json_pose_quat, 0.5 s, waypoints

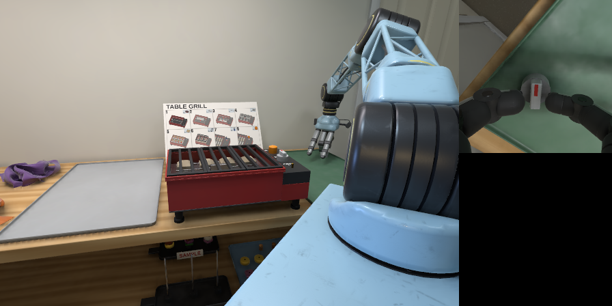R 376 -825 33, 0 0 -100, 2 100 0, 20, tips 0 -23 158, 30 121 160, 0 20 160, -30 125 157. Base. Camera 66 360 372, 57 -76 -30, -80 -60 0
{"arm": {"position": [0.376, -0.825, 0.033], "rotation": [0.002, 0.008, 1.000, 0.000], "gripper": 0.020, "thumb": [0.000, -0.023, 0.158], "index": [0.030, 0.121, 0.160], "middle": [0.000, 0.020, 0.160], "ring": [-0.030, 0.125, 0.157]}, "base": [0.000, 0.000, 0.000]}

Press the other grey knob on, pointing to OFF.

{"arm": {"position": [0.377, -0.825, 0.022], "rotation": [0.002, 0.013, 1.000, -0.002], "gripper": 0.006, "thumb": [0.000, -0.018, 0.158], "index": [0.030, 0.126, 0.156], "middle": [0.000, 0.012, 0.160]}}
